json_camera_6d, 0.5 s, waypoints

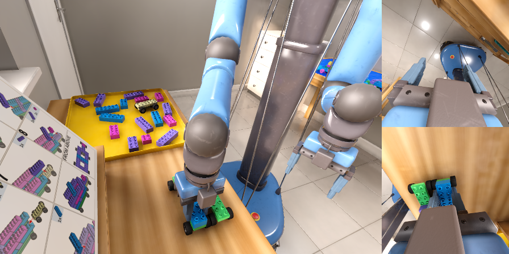R 11 196 462, -7 82 57, -92 16 -35, 30. L 308 136 508, -7 82 57, -71 -44 55, 94. Base. Camera 472, 7 -82 -57
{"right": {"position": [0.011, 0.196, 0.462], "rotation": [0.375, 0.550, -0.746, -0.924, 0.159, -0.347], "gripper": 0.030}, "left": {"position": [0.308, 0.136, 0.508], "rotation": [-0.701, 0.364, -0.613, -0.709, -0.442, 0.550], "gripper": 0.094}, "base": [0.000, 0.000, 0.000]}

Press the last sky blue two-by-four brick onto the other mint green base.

{"right": {"position": [0.011, 0.196, 0.461], "rotation": [0.375, 0.550, -0.746, -0.924, 0.160, -0.346], "gripper": 0.045}, "left": {"position": [0.308, 0.136, 0.507], "rotation": [-0.701, 0.364, -0.613, -0.709, -0.441, 0.550], "gripper": 0.094}, "base": [0.000, 0.000, 0.000]}
